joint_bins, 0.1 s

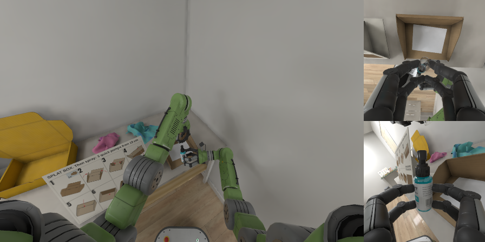R joints 7 5 19 59 120 -117 59, 496 -1 99, 1 99 -15, 89 -8 -45, 27, tips 18 -23 130, 18 20 130, -18 21 129, -18 -23 130. L joints -22 13 78 20 122 145 -94, 548 10 217, -1 0 -100, 53 -85 0, 13, tips 18 15 145, 18 -15 146, -18 -3 145, -18 6 145. Torso joints 791. Base. Camera 116 0 782, 72 1 -70, 1 -100 0

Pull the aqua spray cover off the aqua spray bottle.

128 127 131 130 127 123 148 25 128 128 128 128 128 128 128 128 128 128 128 128 130 132 125 126 131 124 129 0 128 128 128 128 128 128 128 128 128 128 128 128 127 128 128 128
